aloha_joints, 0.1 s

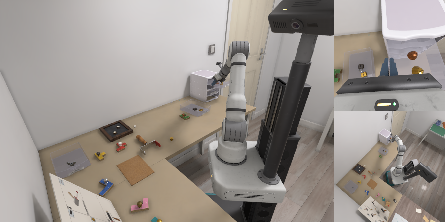R joints 98 27 94 -132 -42 -82, 81 -654 985, 43 -47 -77, -74 -67 0, 2. Torso joints 403. Base. Camera 299 794 1489, 10 -88 -46, -99 -10 -4
[1.707, 0.472, 1.633, -2.311, -0.732, -1.428, 0.02, 0.403, 0.000, 0.000, 0.000]

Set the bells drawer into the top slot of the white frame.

[1.674, 0.506, 1.574, -2.335, -0.727, -1.373, 0.00, 0.403, 0.000, 0.000, 0.000]
